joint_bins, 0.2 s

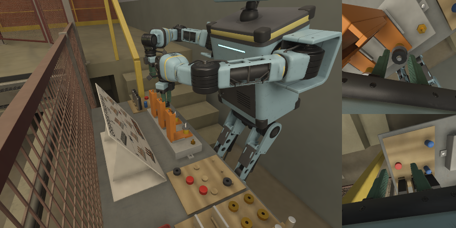R joints 117 84 -99 120 92 -91 35, 361 -425 161, -1 0 -100, -1 100 0, 47. L joints 101 -14 -93 75 86 -87 -144, 378 -162 97, -1 1 -100, -81 -59 0, 38. Torso joints 482. Base. Camera 683 643 546, -32 -79 -52, -92 40 -4

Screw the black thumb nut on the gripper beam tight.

128 128 128 128 128 128 128 108 124 129 132 129 124 126 219 88 128 128 128 128
